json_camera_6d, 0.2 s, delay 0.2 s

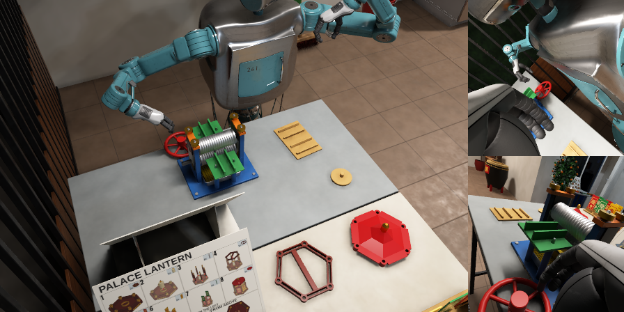R -266 -115 1557, 25 35 90, 88 31 -37, 52, tips 15 13 124, 21 80 126, 4 80 125. L 341 -440 1514, 0 65 76, 97 -18 15, 38, tips 15 -20 124, 21 -74 125, 4 -73 125. Base. Camera 1246, 0 -65 -76
{"right": {"position": [-0.266, -0.115, 1.557], "rotation": [0.412, -0.882, 0.230, 0.876, 0.313, -0.367], "gripper": 0.052, "thumb": [0.015, 0.013, 0.124], "index": [0.021, 0.080, 0.126], "middle": [0.004, 0.080, 0.125]}, "left": {"position": [0.341, -0.440, 1.514], "rotation": [-0.237, -0.742, 0.628, 0.972, -0.183, 0.151], "gripper": 0.038, "thumb": [0.015, -0.020, 0.124], "index": [0.021, -0.074, 0.125], "middle": [0.004, -0.073, 0.125]}, "base": [0.000, 0.000, 0.000]}

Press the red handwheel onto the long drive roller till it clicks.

{"right": {"position": [-0.239, -0.122, 1.579], "rotation": [0.036, -0.834, 0.550, 0.998, -0.003, -0.070], "gripper": 0.052, "thumb": [0.015, 0.013, 0.124], "index": [0.021, 0.080, 0.126], "middle": [0.003, 0.081, 0.126]}, "left": {"position": [0.341, -0.440, 1.514], "rotation": [-0.237, -0.741, 0.628, 0.972, -0.183, 0.151], "gripper": 0.038, "thumb": [0.015, -0.020, 0.124], "index": [0.021, -0.074, 0.125], "middle": [0.004, -0.073, 0.125]}, "base": [0.000, 0.000, 0.000]}
